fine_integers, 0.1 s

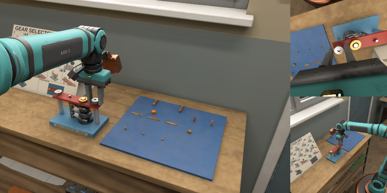R 543 -94 131, 0 0 -100, 29 96 0, 34. Base. Camera -205 -328 619, 85 6 -52, 9 -100 3
54337,-9361,13139,-4641,-31059,-56,3437,0,0,0

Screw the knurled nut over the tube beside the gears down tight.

54341,-9418,13147,4368,-31080,-54,3437,8,0,2
